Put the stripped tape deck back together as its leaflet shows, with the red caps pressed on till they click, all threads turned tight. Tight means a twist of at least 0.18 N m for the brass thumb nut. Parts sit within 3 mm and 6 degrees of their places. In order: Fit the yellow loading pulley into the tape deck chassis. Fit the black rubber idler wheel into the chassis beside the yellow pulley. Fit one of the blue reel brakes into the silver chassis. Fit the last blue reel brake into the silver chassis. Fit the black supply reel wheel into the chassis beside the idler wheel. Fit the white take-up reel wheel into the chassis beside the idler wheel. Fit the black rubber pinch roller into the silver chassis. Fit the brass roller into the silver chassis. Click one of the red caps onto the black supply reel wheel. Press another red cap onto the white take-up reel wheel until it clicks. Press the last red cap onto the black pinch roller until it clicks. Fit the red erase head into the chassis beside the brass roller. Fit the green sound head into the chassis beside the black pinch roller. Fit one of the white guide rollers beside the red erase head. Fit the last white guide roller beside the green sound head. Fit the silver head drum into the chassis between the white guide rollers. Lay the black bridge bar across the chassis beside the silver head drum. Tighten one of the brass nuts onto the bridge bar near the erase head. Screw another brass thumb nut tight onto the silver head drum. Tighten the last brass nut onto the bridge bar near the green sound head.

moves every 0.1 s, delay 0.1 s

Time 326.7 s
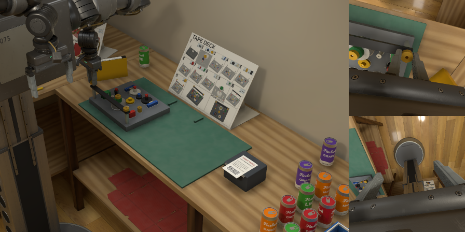C535 R409707580500600500428500430110e374623529 L408808754500600500437500577024e460707756

hold
hold
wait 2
L499500499500514500500e502504498
L499500500500530500500
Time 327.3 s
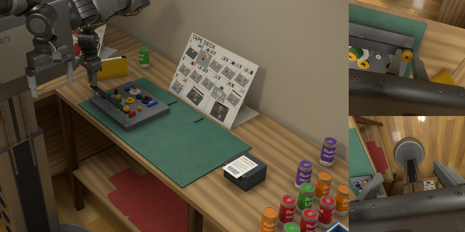C535 R409707580500600500428500430110e374623529 L408809754500600500437500578024e460708756

L499500500500548501500
L499500500500557501500
L499500500500562500500
L499500500500563500500
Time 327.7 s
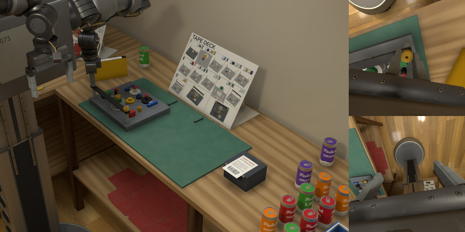C535 R409707580500600500428500430110e374623529 L408809754500600500494500600024e460709756

L499500500500565500500
L499500500500565501500
L499500500500564501500
L499500500500564500500
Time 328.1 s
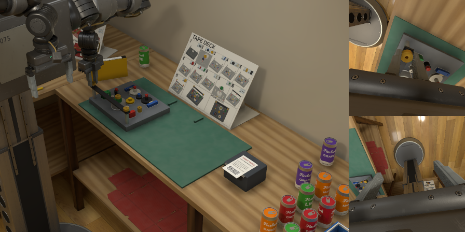C535 R409707580500600500428500430110e374623529 L408809754500600500570500571024e460709756

L499500500500565500500e502504498
L499500500500564500500
L500500500500564500500
L500500500500564500500
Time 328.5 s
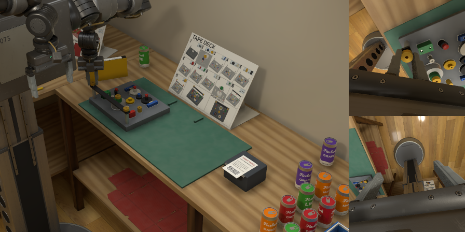C535 R409707580500600500428500430110e374623529 L408809754500600500600500506023e461711755

L500500500500564500500
L500500500500564500500
L500500500500564500500
L500500500500564500500e503505497
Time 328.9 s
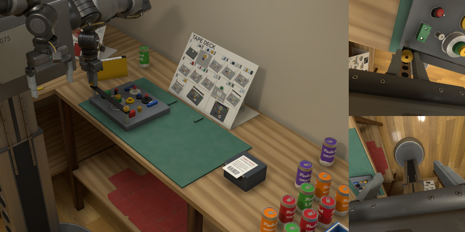C535 R409707580500600500428500430110e374623529 L408809754500600500571500430023e461711755

L500500500500564500500
L500500500500564500500
L500500500500565500500
L500500500500564500500
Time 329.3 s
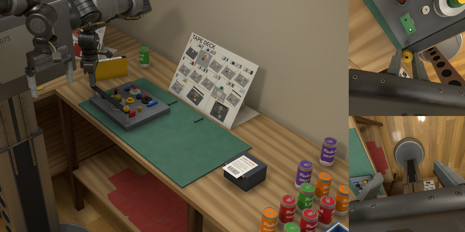C535 R409707580500600500428500430110e374623529 L408809754500600500496500400023e462712754

L500500500500564500500
L500500500500563500500
L500500500500564500500
L500500499500560500500
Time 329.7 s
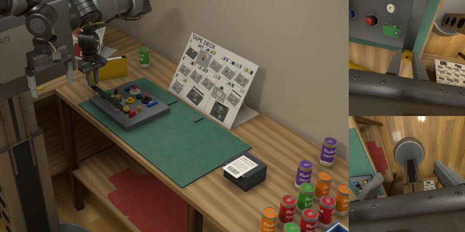C535 R409707580500600500428500430110e374623529 L408809754500600500417500444023e462713754

L500500499500541500500
hold
L500500500500504500500
hold
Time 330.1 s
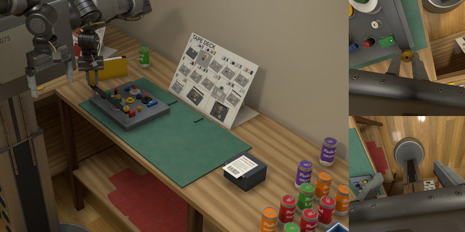C535 R409707580500600500428500430110e374623529 L408809754500600500401500488023e462713754

hold
L500500500500494500511
L499500500500485500500
L499500500500465500500e500502499
L499500500500447500500
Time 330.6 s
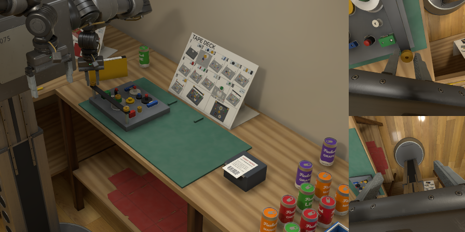C535 R409707580500600500428500430110e374624529 L408809754500600500402500480035e462713754

L500500500500435500500
L500500500500433500500
L500500500500432500500
L500500500500431500500
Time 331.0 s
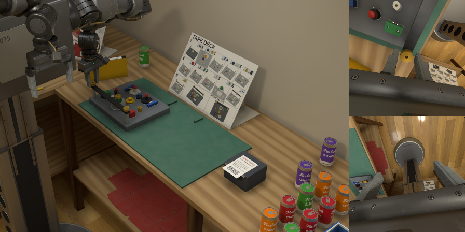C535 R409707580500600500428500430110e374623529 L408809754500600500433500425034e462713754

L500499501500431500500
L500499500501431500500e500500500
L500500500501431500500
L500500499500432500500
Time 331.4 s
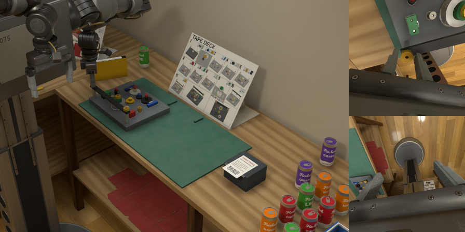C535 R409707580500600500428500430110e374623529 L408809754500600500517500401034e461711754

L500500500500431500500
L499500500500432500500
L500500500500432500500
L500499500500432500500
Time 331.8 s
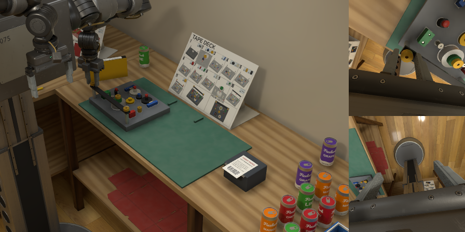C535 R409707580500600500428500430110e374623529 L408809754500600500592500462034e461711755

L500499500500431500500
L500500500500431500500e500500500
L499500500500431500500
L500500500500431500500
